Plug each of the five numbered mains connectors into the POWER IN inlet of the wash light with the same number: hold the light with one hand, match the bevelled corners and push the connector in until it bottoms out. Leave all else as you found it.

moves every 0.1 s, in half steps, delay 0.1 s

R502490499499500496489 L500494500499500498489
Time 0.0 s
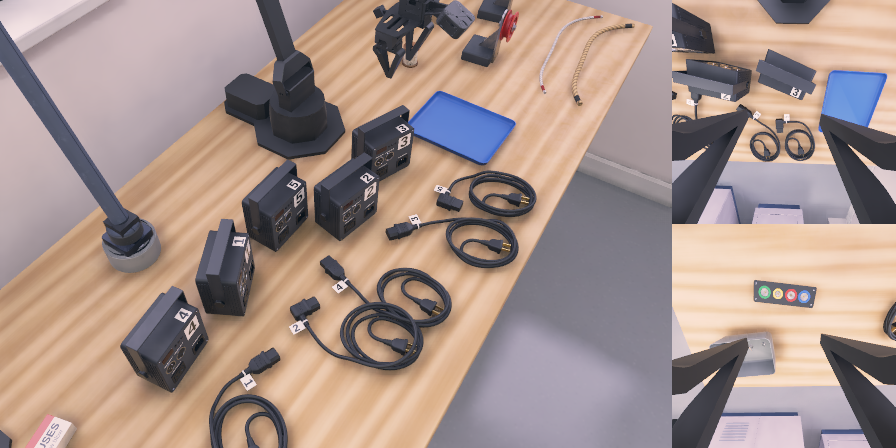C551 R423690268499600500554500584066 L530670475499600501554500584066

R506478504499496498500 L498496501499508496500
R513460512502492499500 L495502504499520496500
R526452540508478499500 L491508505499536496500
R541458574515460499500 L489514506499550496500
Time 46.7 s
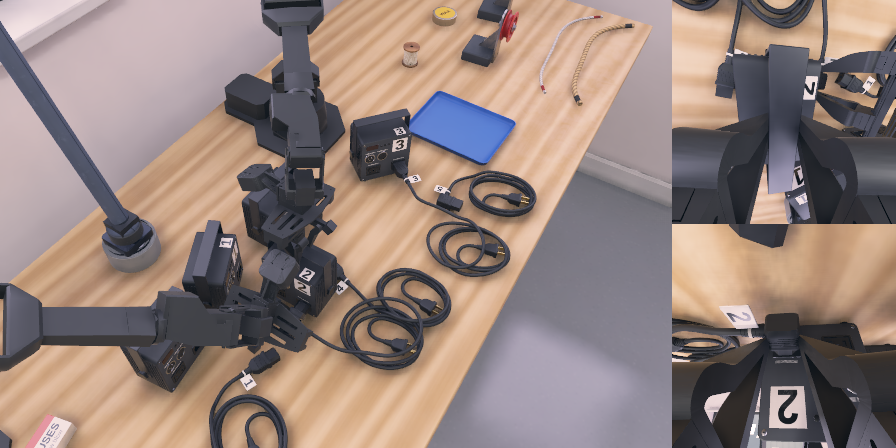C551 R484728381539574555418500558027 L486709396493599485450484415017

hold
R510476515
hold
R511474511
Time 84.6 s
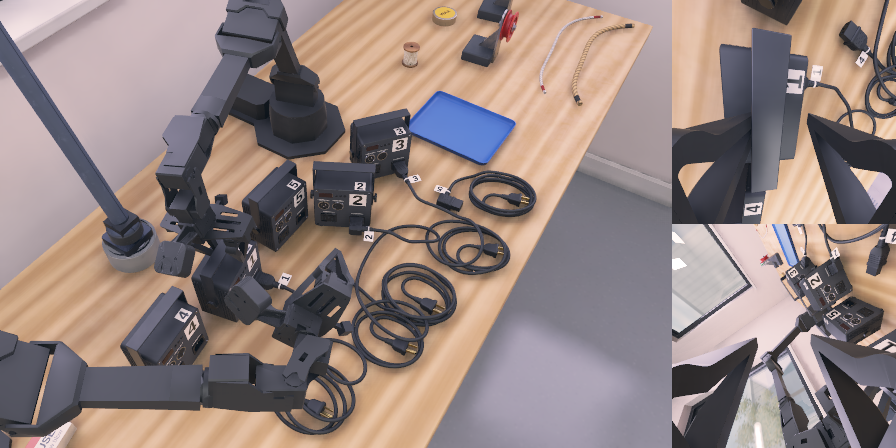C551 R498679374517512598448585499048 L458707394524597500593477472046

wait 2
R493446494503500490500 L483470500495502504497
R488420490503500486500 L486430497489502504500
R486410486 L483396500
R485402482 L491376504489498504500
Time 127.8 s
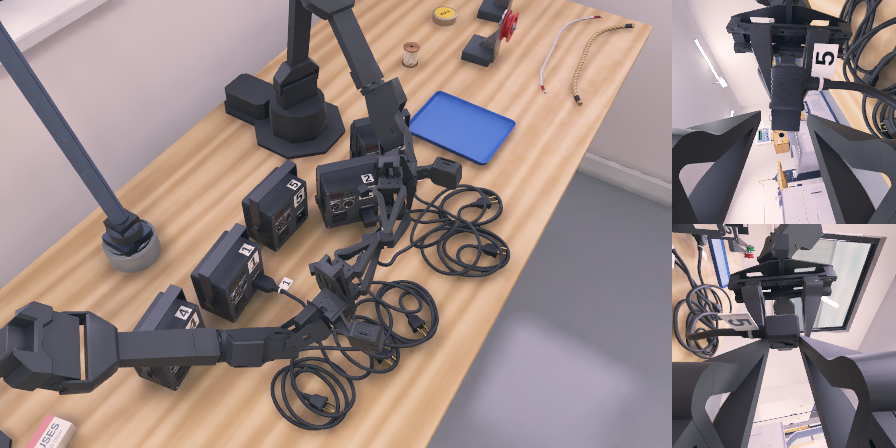C551 R519692391567480571484402487026 L521692392489511401515598509047

hold
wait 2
L494464528493504494505
L489462551494510489500
L473458559497524482500
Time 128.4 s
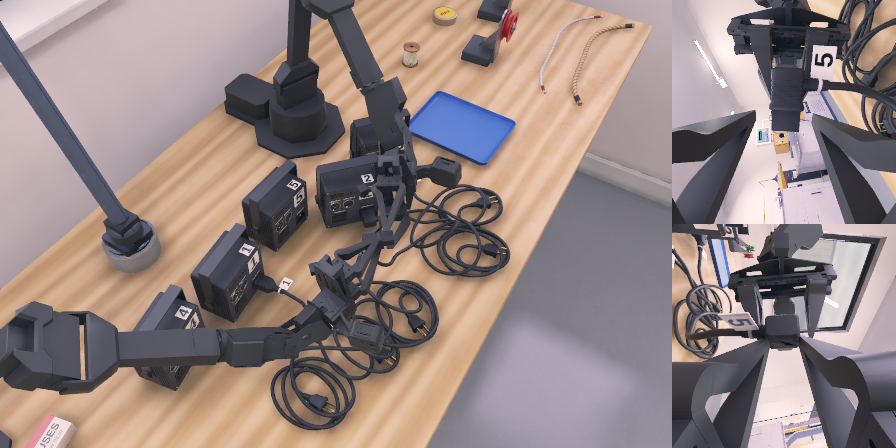C551 R519692391567480571484402487026 L521692393488511401516598509055

L454460554503538473500
L430480535511552466500
L413500520516562464500
L409504509519568459500
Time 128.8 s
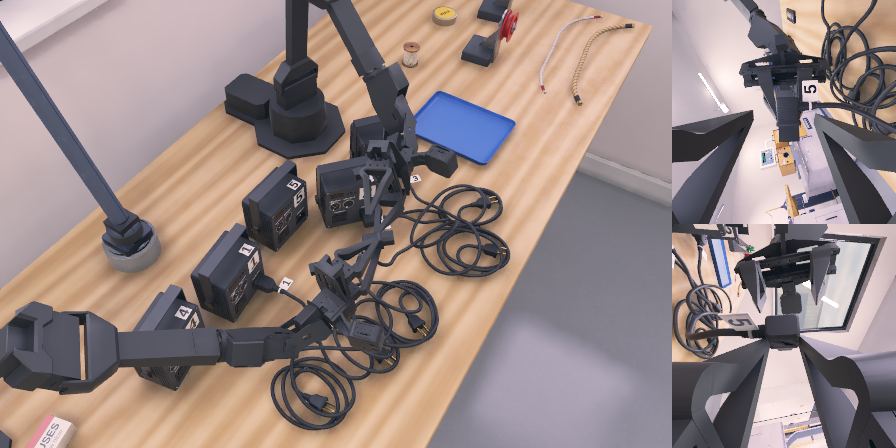C551 R519692391567480571484402487026 L513692401470519406528595510055

L408500505519570454500
L412496510520570452500
L417492518520568450500
L422484532520566450500
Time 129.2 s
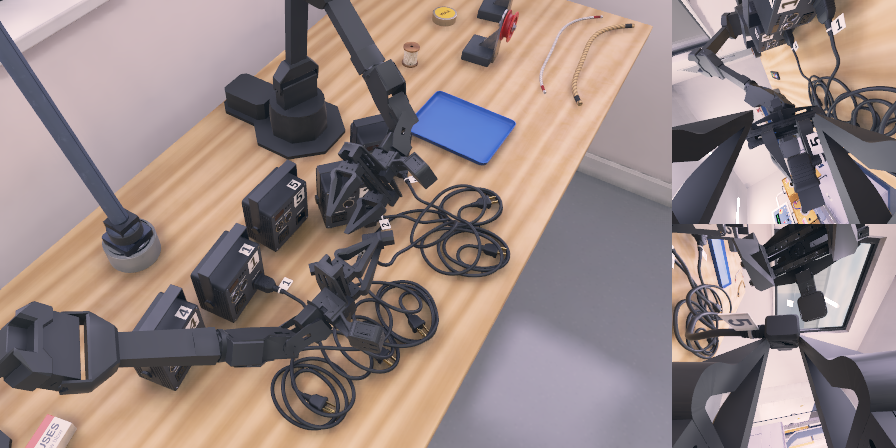C551 R519692391567480571484402487026 L499695402446539426552585507055

L426478543521566449500
L431474550523564448500
L437470554524562446500
L444474555524560446500
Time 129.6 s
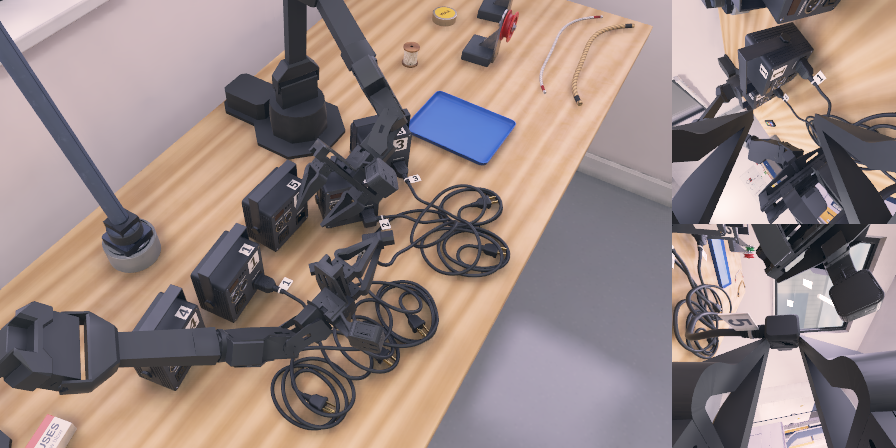C551 R519692391567480571484402487026 L488697409437563456571570499055

L448478554526558443500
L454488549528556443500
L457496546531554441500
L461492543531552439500
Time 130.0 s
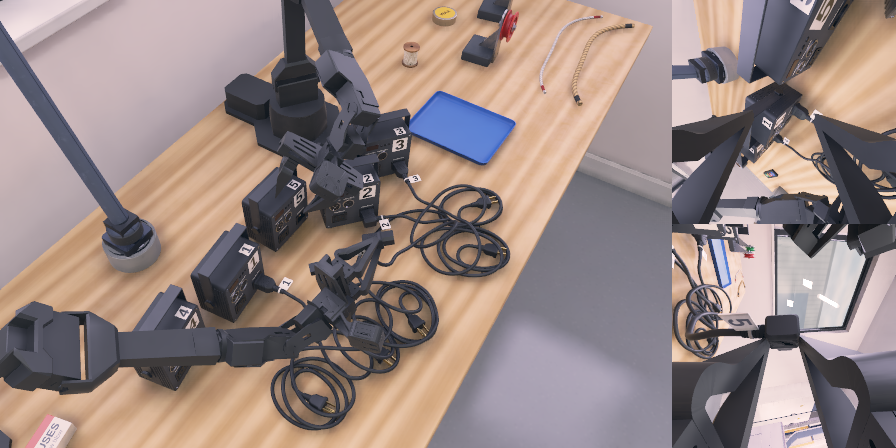C551 R519692391567480571484402487026 L480699418449585488586550486055

L464488539530550437500
L465484537530546437500
L468480534529544436500
L469476531527540434500
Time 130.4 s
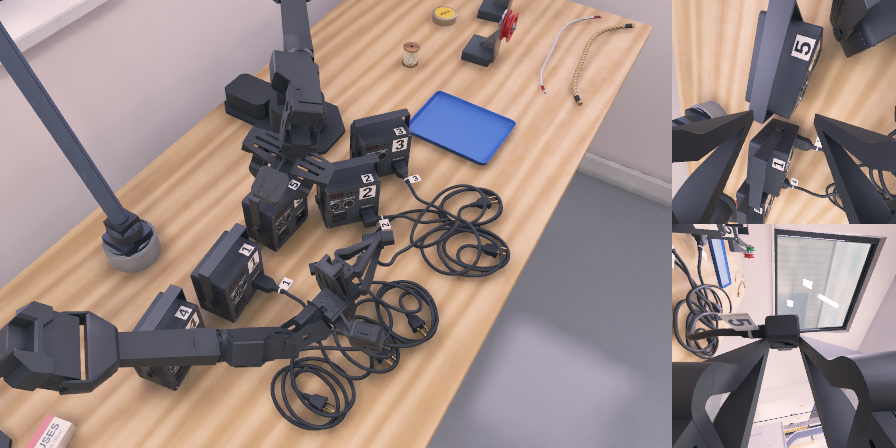C551 R519692391567480571484402487026 L475698425479597515592525469055

L472472528522536434500
L476476526519532437500
L480484527516526445500
L490490523505520457500
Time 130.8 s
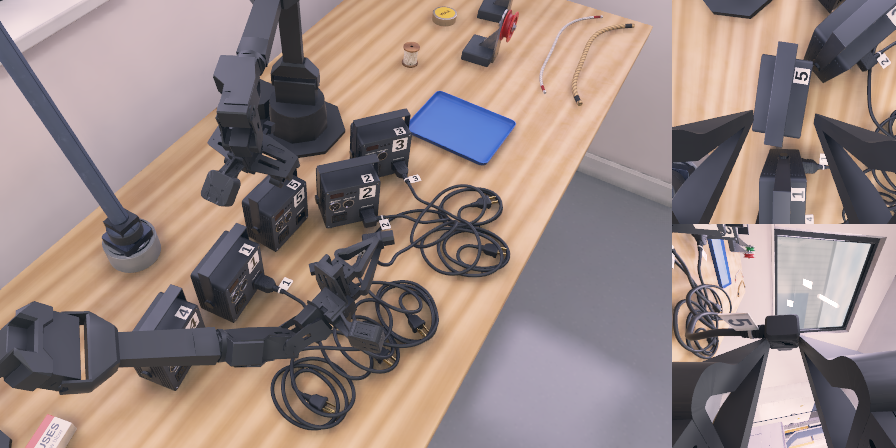C551 R519692391567480571484402487026 L471696430516594529589499454055

L497494520498514471500
L502496516494508483500
hold
hold
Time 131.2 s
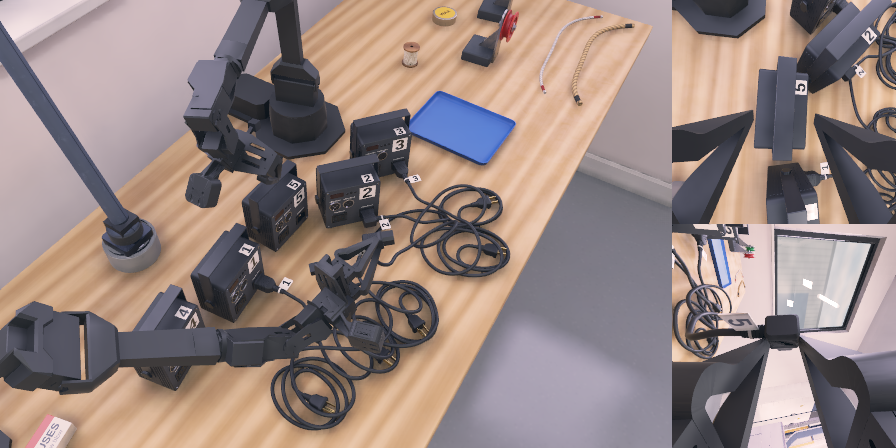C551 R519692391567480571484402487026 L470697433533589530584486447055

hold
L509494507
L515508511494500500500
L520522514
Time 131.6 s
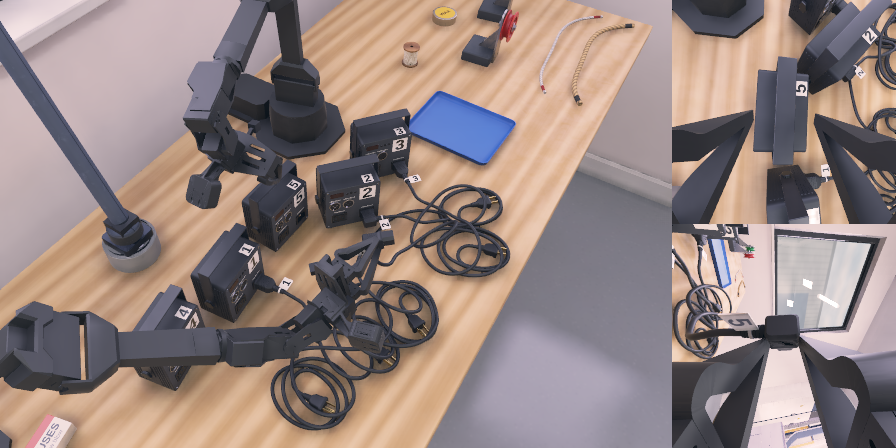C551 R519692391567480571484402487026 L470698433534589530583486446055

L523530515
L520526514
L518518513
L512506508
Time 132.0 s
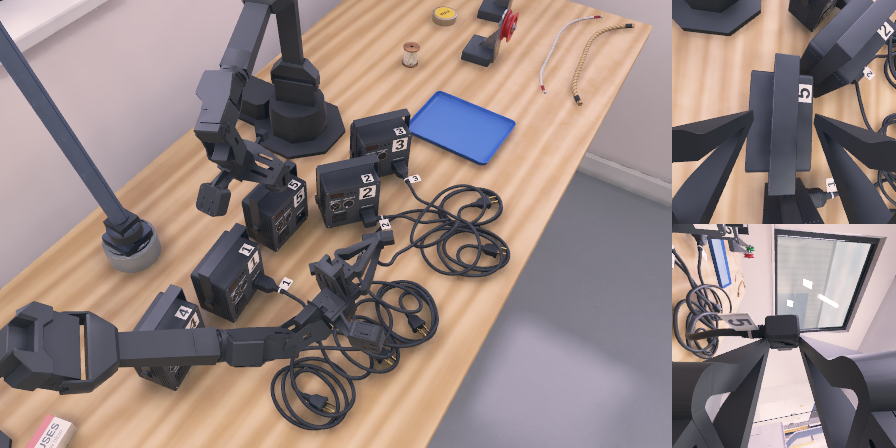C551 R519692391567480571484402487026 L473705435535589530583486446055

L508494505
hold
hold
L503482501492498501460
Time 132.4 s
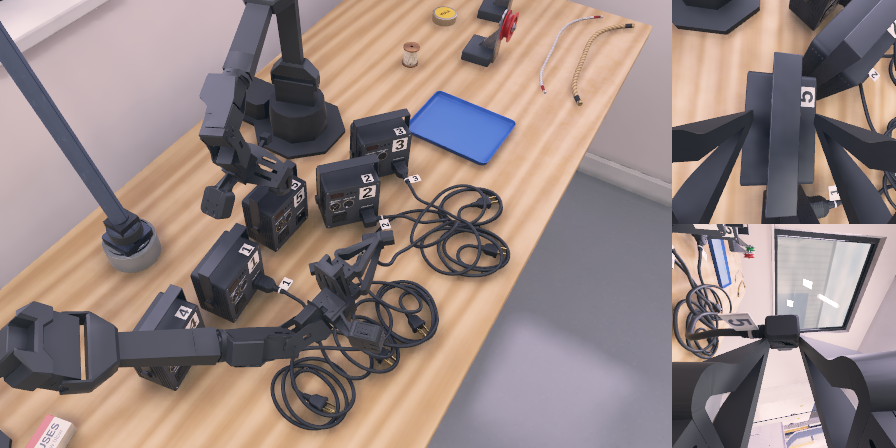C551 R519692391567480571484402487026 L474708436535589530583486446055

L502482499492498501460
L502482499492498501460
L502482499492500501460
hold
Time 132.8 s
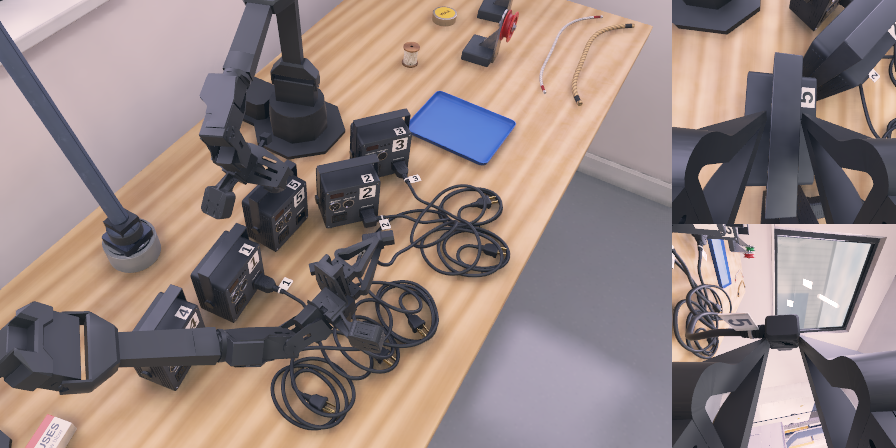C551 R519692391567480571484402487026 L474708436535589530583486447032

hold
hold
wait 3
R493454498491500488500 L495464487494504500500
R486440497478498482500 L491446476496512500500
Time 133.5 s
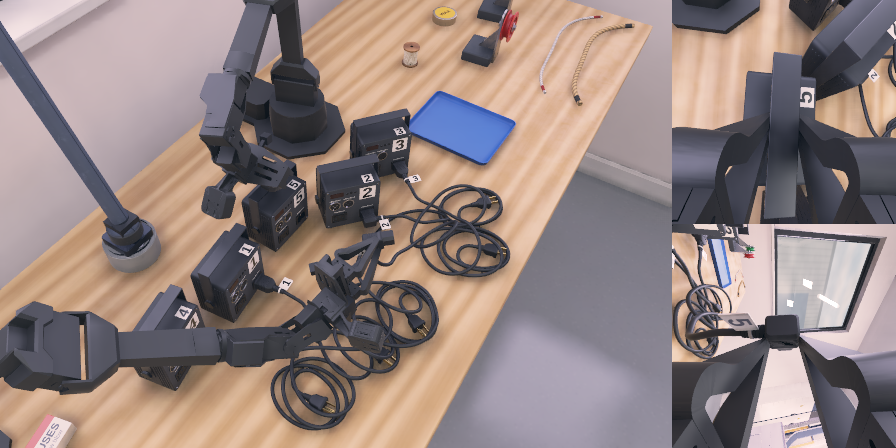C551 R519692391567480571484402487026 L474708436535589530583485447018

R478446498461496476500 L494432466491530499500
R473446495451494472500 L501434463489548500500
R470444494448492469500 L509450467489562500500
R470452494449490468500 L514460469489570500500
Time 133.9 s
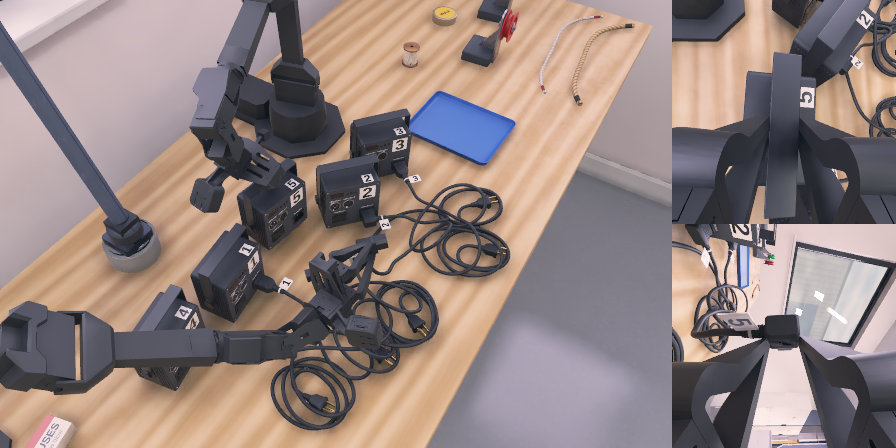C551 R516696392564492577479403507026 L474703433540588525573486433018

R470460494450490470500 L516462468487572499500
R471462492450490470500 L517464472490574497500
R473464491450490470500 L520458469490574497500
R476466488449488468500 L521448464490574497500
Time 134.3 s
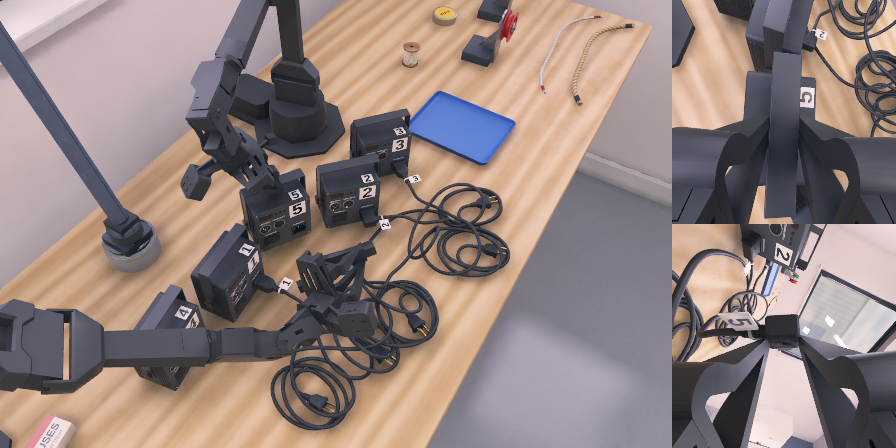C551 R512701392558508581468411532026 L476702428546588509542487410018

R477468490447486467500 L526444460489572498500
R476472492444484464500 L531444456489572498500
R472474494441482462500 L543454456489570498500
R470474494438480461500 L552464457489566498500
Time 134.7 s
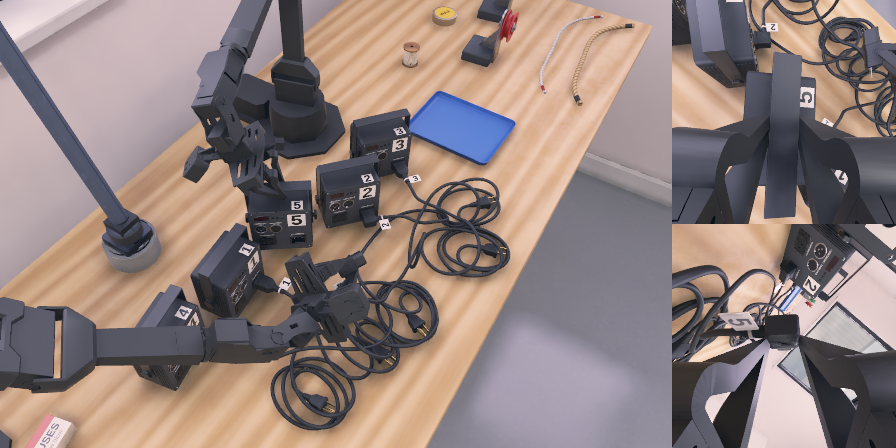C551 R508708391553526581454428553026 L479699422546588491503488401018

R464472496438476461500 L560472460489558498500
R459472494440474461500 L562476466489552500500
R452470492440470461500 L564470472489544500500
R450472491443468462500 L564464478489540500500
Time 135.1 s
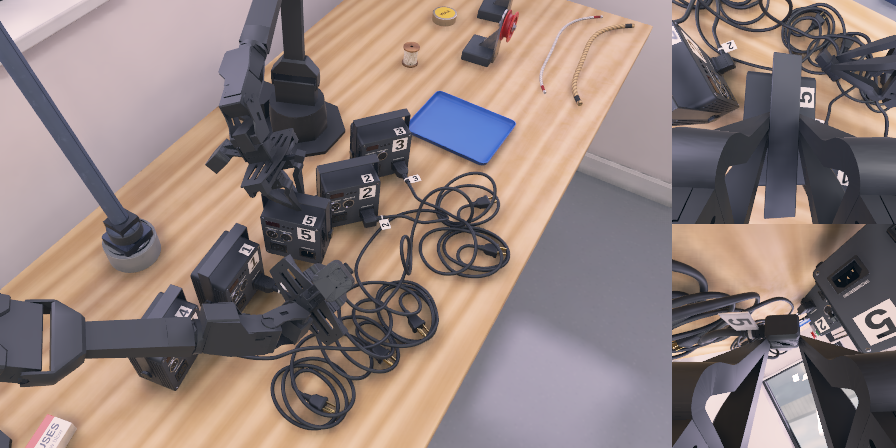C551 R503714391548543576440453564026 L486700417542588478474488404018

R453472494446468465500 L563458480487534500500
R458480497451468467500 L560464484489528498500
R472500504460472472500 L551496487491522499500
R485518512467478480500 L541530489497516499500
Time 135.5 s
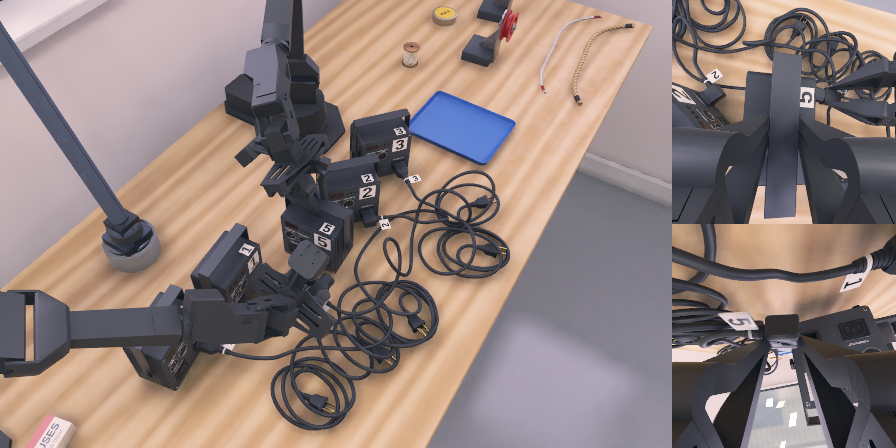C551 R495720390542559569423482562026 L495700413536589471455489411018

R498516518480486486500 L528546494498510501500
R507514519 L516552496500506500500
R512506515 L508538499
hold
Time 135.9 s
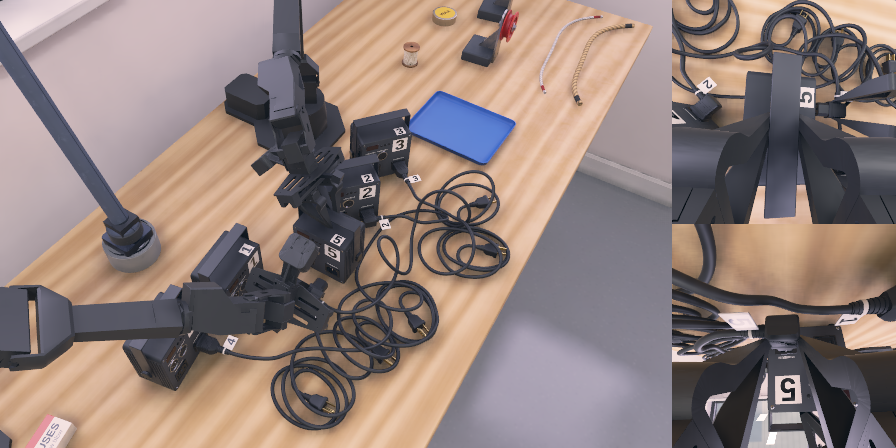C551 R492726391539567564417496555026 L499707412533589468449489415018

L508514503502500499500
R510482505500500496500
hold
hold
